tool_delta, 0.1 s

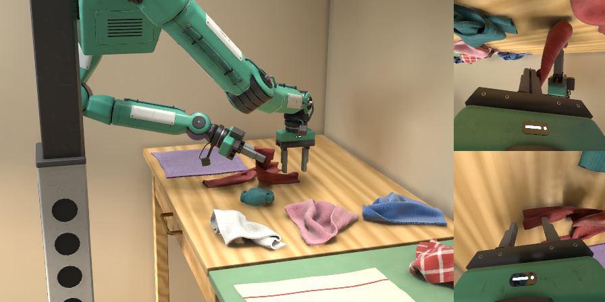R 208 663 1946, -1 100 -3, -96 -2 -30, 54. L 102 602 1867, 90 41 -15, 23 -15 96, 2. Base. Camera 846, 0 30 95, 100 0 0

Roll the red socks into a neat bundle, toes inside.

R498501521500500500500 L500500500500500500498 B500500500
